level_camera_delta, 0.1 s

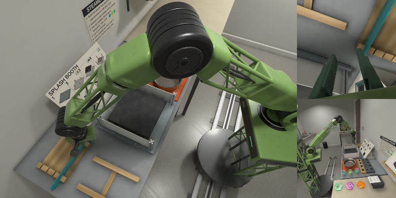R -269 801 256, 1 100 0, -98 1 -18, 40. Base. Camera 938, 1 84 54, 100 -2 0

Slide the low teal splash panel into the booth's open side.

R457517478500529501515 B500500500
